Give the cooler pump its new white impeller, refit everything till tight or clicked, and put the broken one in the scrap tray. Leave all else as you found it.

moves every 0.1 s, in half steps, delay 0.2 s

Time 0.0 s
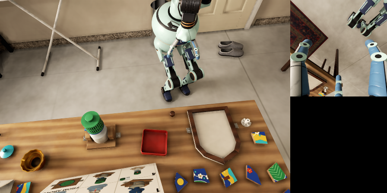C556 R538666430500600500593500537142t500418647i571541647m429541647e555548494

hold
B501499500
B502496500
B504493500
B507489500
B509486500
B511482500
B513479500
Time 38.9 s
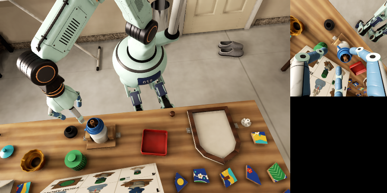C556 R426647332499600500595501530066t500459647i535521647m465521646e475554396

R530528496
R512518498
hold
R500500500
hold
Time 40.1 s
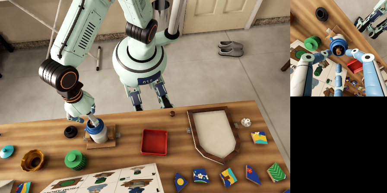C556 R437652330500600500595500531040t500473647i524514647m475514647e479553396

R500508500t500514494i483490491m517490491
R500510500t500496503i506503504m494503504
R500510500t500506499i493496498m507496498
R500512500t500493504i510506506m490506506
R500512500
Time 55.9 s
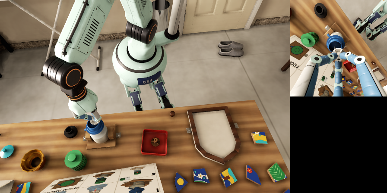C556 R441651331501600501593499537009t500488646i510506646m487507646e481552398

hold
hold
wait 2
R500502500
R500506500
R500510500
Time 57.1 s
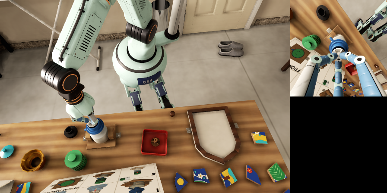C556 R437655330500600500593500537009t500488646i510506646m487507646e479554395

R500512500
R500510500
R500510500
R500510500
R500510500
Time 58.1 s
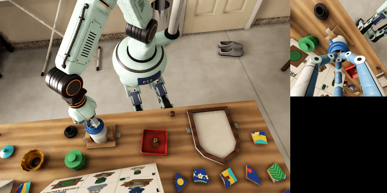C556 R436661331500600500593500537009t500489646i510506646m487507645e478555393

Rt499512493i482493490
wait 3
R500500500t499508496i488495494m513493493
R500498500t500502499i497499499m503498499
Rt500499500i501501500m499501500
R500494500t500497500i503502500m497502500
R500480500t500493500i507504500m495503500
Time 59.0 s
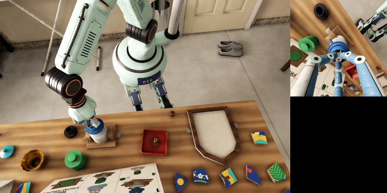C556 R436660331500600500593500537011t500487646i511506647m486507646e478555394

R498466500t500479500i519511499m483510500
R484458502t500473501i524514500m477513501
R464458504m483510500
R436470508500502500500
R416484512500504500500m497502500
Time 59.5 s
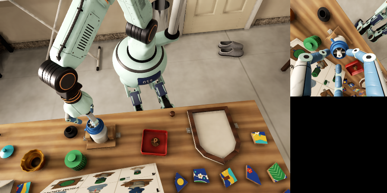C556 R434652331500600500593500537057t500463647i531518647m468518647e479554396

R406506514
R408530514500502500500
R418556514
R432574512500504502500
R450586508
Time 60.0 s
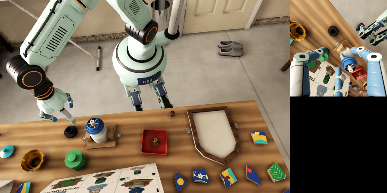C556 R413652334501600500594499535070t500457647i537522646m463521647e468557392

R464592504500502502500
R478590504500504502500
R488586504
R494568502
R498546500
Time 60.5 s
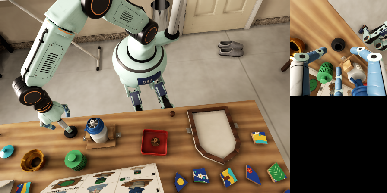C556 R400675336501600501595499532070t500457647i537522646m463521647e455567384

R500524500498502500500
hold
hold
R500510500
R500524500
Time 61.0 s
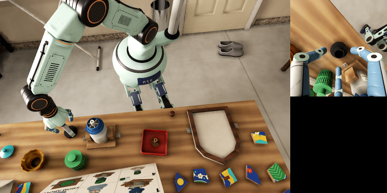C556 R399687336500600500595500531070t500457647i537522646m463522647e452572381

R500536502
R500540502
R500534500
R500526500
R500512500
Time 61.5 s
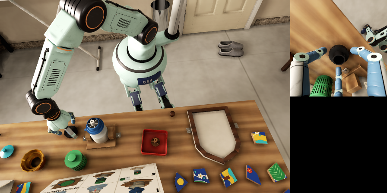C556 R399694337500600500595500531070t500457647i537522646m463522647e450575379

hold
hold
Rt500505500i496497500m504498500
hold
Rt500505500i496498500m504498500
Rt500506500i496498500m504497500
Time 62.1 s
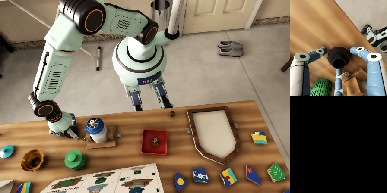C556 R399697337500600500595500531066t500460647i536520647m464521647e449576378

Rt500506500i496498500m504497500
Rt500506500i496498500m505497500
Rt500501500i499499500m501500500
Rt500514495i483490494m517490494
Rt500527488i467481483m533481483
Rt500536481i458476472m543475471
R500490500500498500500
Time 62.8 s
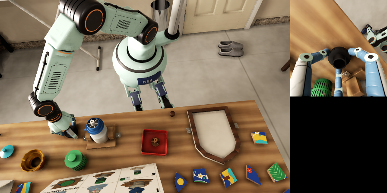C556 R399697337500600500595500531053t500467647i531518646m469518647e449576378

R502470500500494500500
R502444500500490500500
R506418498502486500500t500533483m542474471
R512402498502484500500
R520394496500484500500
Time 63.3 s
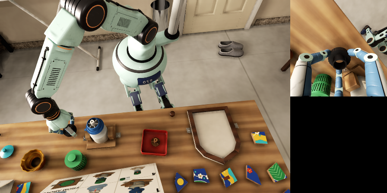C556 R399692337500600500594500534050t500469646i529517646m470519646e451573380

R528394494500484500500
R542396492500482500500
R558408490500484498500
R574422488502484498500
R588446486502484500500
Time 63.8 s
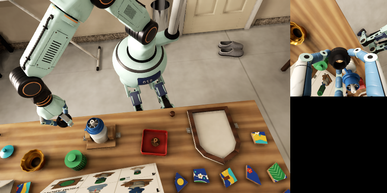C556 R406662335499600500587501549050t500469646i529517646m470518646e463561389

R598472484500484500500m541473471
R592500486500484498500
R574524488500484498500
R552538490500486498500
R524542496500488498500
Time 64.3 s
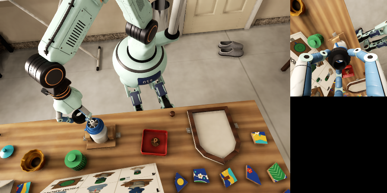C556 R430650332499600500579501562050t500469646i529518646m470518646e477553396

R506534500500492498500
R500516500
hold
hold
hold
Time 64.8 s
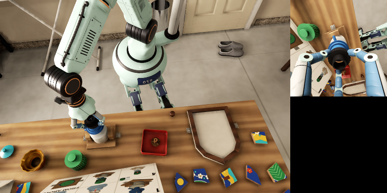C556 R437659330500600500573500569050t500469646i529518646m470518646e478554394

R498500500
R496502498
R496506498
R498508498
R500510500
R500510500
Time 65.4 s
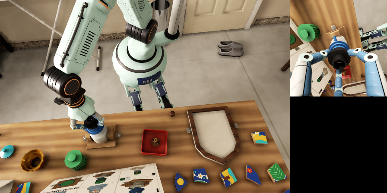C556 R436660330500600500573500569050t500469646i529518646m470518646e478555394

R500508500
R500508500
R498508500
R498510500
R500500500
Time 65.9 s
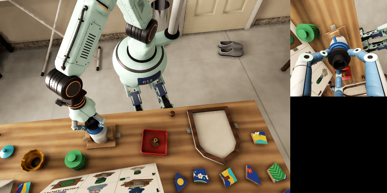C556 R436662330500600500573500569050t500469646i528518645m470518646e477555393

hold
hold
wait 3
R498502500500522502500
R498502500500548500500
R498502500500574500500
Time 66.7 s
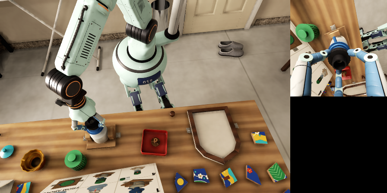C556 R436662330501600500573500569050t500469646i528517645m470518646e477555393

R498502498502594500500
R500502498502604500500
R500502498500606500500i460477474m541472471
R498502498500608500500
R498502496502606500500
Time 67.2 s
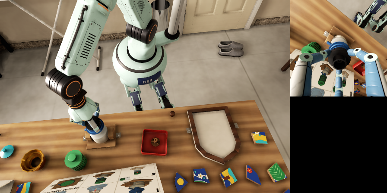C556 R436662330500600500600500503050t500469646i529517645m471519646e477555393

R498502496502606500500
R498502496500608500500
R498502496500608500500
R496502496500606500500i458479473m539472471
R496502496500606500500
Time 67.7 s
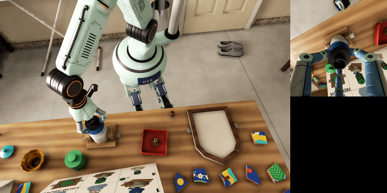C556 R437662331500600500555500416050t500469646i530516646m471518646e478555393

R496502496500606500500
R494502496500606500500
R494502496500608500500
R494502496500606500500i458480474m538473473
R494502498500606500500
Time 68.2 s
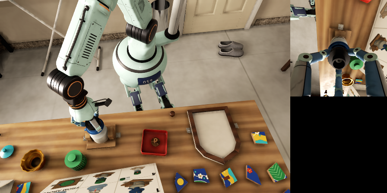C556 R437662330500600500459500409050t500468646i529516645m471517645e478555393

R494502498500608500500
R494502500500606502500
R494502500500606502500
R494502500500606500500i461480475m541476473
R494502500500608500500
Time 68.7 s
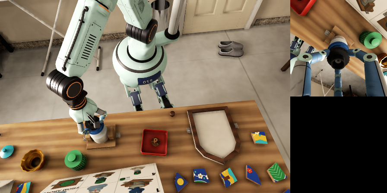C556 R437662330500600500401500487050t500467646i528516645m469515645e477555392

R496502502500604502500
R496502502500606502500
R496502500500606500500
R496502500500608500500
R498502500500606500500i463478476m543476472
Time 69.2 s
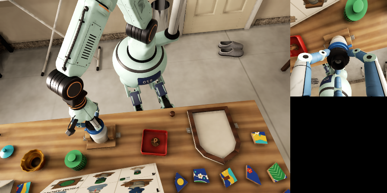C556 R436662330500600500428500570050t500467646i527516645m468515646e477555393

R498502500500606500500
R498502500502598500500
R498502498502562500500i464477475
R498502498500522502500
hold
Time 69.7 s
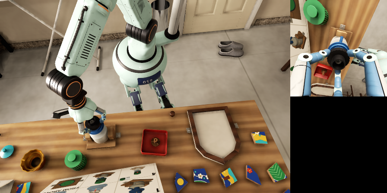C556 R436662330501600500521500598050t500468646i526517645m468515646e477556392

hold
R500500500500500500500
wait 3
Rt499531486i468479480m538479477
Rt500514496i485490495m518490494
Rt500499500i500500501m500500501
Rt500497500i502501500m498501500
Rt500496500i503502500m497502500
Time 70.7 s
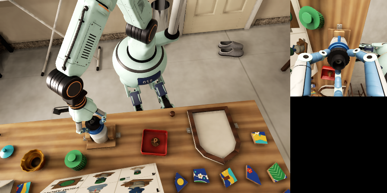C556 R436662330500600500538500592052t500467646i528517646m468516646e478555393

Rt500494500i506503500m496503500
Ri506503500m497504500
Rm499502500
R500500500500498500500m501501500
R500500498500464500500i501500500
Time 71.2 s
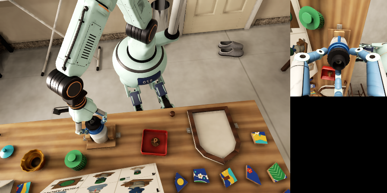C556 R436662330500600500538500592064t500460646i533520646m464519647e477555393

R498502498500422500500
R498502500500404500500
R500500500500400500500
R502500500500398500500
R500500500498398500500
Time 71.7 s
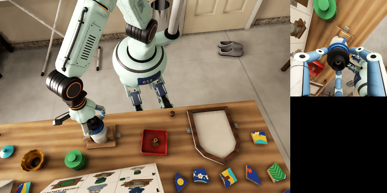C556 R436663330500600500482500598066t500459646i536521646m464521647e477556392

R500500500498398500500
R500498500500398500500
R500500500500398500500
R500500500500396500500
R500500502500396500500
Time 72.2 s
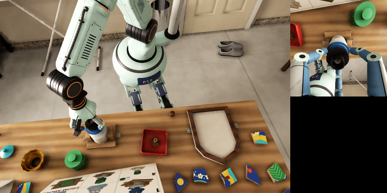C556 R436662330500600500408500540066t500459646i536521646m464521647e477555392

R500500500500400500500
R500500500500400500500
R502500500500398500500
R502500500500398500500
R500500500500396500500
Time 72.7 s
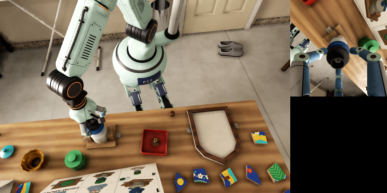C556 R436662330500600500416500446066t500459646i536521646m464521647e477555392

R500500500500398500500
R500500500500398500500
R500500500500400500500
R500500500500400500500
R500500500500398500500
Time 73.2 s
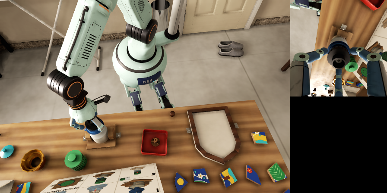C556 R436662330500600500497500400066t500459646i536521646m464521647e478555393

R500500500500398500500
R500500500500396500500
R502500502500398500500
R502498502500400500500
R500498500500398500500
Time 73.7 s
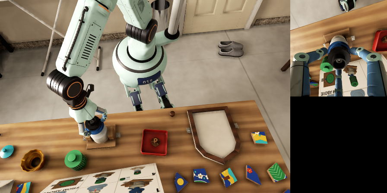C556 R436662330500600500582500442066t500459646i536521646m464521647e477555393

R500500500498398500500
R500502500498398500500
R500500500500400500500
R500500500500402500500
R500500500500432500500
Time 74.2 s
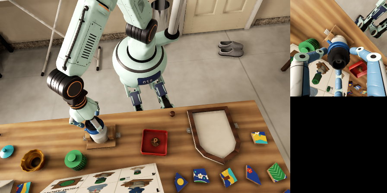C556 R437662330500600500597500526066t500459646i536521646m464521647e478555393

R500500500500474500500
hold
hold
Rt500504500i496498500m504498500
hold
Rt500504500i496498500m504498500
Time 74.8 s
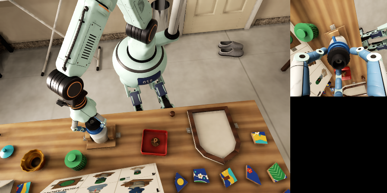C556 R437662330500600500573499569066t500459646i536521646m464521647e478555393

Rt500504500i496498500m504497500
Rt500504500i496498500m504497500
Rt500499500i497498500m500499500
Rt500503499i496497499m505497498
Rt500518494i479487491m523487490
